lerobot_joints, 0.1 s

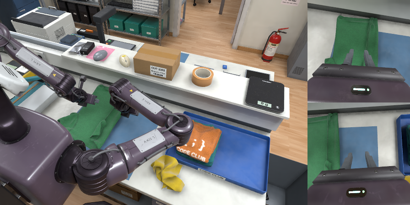R joints 83 36 -84 113 -84 -33 160, 515 -97 155, 50 3 -86, 6 -100 0, 39. L joints 135 17 -147 126 -41 -23 -172, 509 141 155, 61 4 -79, 6 -100 0, 32. Torso joints 779. Base. Camera -108 -495 975, 64 28 -72, 40 -92 -1
{"right_j1.pos": 83.4, "right_j2.pos": 36.4, "right_j3.pos": -84.1, "right_j4.pos": 113.3, "right_j5.pos": -83.9, "right_j6.pos": -33.1, "right_j7.pos": 160.1, "right_grip.pos": 36, "left_j1.pos": 134.5, "left_j2.pos": 17.2, "left_j3.pos": -146.6, "left_j4.pos": 125.8, "left_j5.pos": -40.9, "left_j6.pos": -22.6, "left_j7.pos": -172.0, "left_grip.pos": 29, "t1.pos": 778.8, "forward.pos": 0.0, "left.pos": 0.0, "turn_left.pos": 0.0}

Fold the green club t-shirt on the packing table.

{"right_j1.pos": 83.7, "right_j2.pos": 35.2, "right_j3.pos": -84.3, "right_j4.pos": 112.8, "right_j5.pos": -84.5, "right_j6.pos": -33.2, "right_j7.pos": 160.9, "right_grip.pos": 36, "left_j1.pos": 134.7, "left_j2.pos": 18.2, "left_j3.pos": -147.4, "left_j4.pos": 126.1, "left_j5.pos": -40.1, "left_j6.pos": -23.0, "left_j7.pos": -173.0, "left_grip.pos": 29, "t1.pos": 778.8, "forward.pos": 0.0, "left.pos": 24.9, "turn_left.pos": -0.1}
